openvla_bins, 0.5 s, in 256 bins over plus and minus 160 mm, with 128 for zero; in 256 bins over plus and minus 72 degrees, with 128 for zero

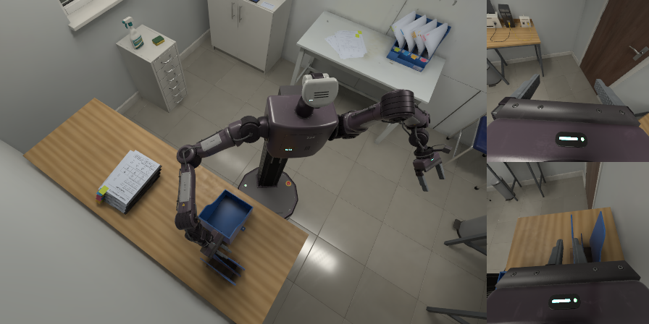R -76 425 1146, 65 62 44, -52 78 -33, 18. L 820 88 1066, 39 92 11, -85 40 -34, 110. Base. Camera 2256, 3 -45 -89

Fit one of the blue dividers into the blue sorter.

120 133 137 129 124 134 43 128 128 128 128 128 128 255 128 128 128
